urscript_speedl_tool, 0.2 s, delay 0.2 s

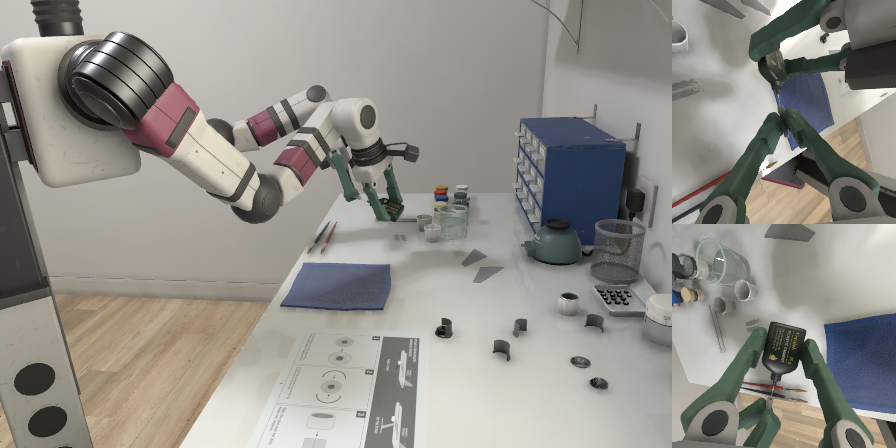R 90 323 1007, 29 92 26, -53 38 -76, 43. L 14 305 1054, 26 72 -64, -20 -61 -77, 5. Camera 443, -2 33 94, 100 6 0

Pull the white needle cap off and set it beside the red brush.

speedl(in_tool([0.000, 0.000, 0.000, 0.00, 0.00, 0.00]), a=5) # right
rq_move(166) # right
speedl(in_tool([-0.028, 0.001, -0.029, 0.00, 0.00, 0.00]), a=5) # left
rq_move(255) # left
